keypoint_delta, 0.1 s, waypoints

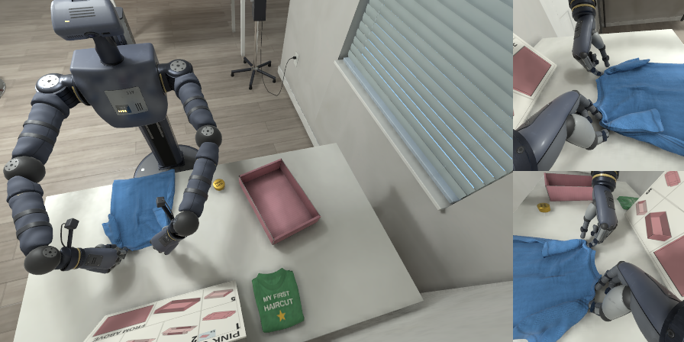R -444 866 206, -7 89 44, 96 18 -22, 11, tips 15 28 124, 15 66 125, 6 43 74, -10 40 66, -21 39 60. L -291 866 257, -15 90 42, 73 -18 66, 12, tips 15 -28 125, 15 -66 126, 6 -43 74, -10 -40 66, -22 -39 60. Base. Camera 1677, 4 85 53, 100 -5 0

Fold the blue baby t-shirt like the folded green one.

R499487503497504493505505490t500499500i500500500m501500500r500500499l499500500 L500488502504503497498504490t500499500i500500500m500500500r500500500l500500500 B500500500
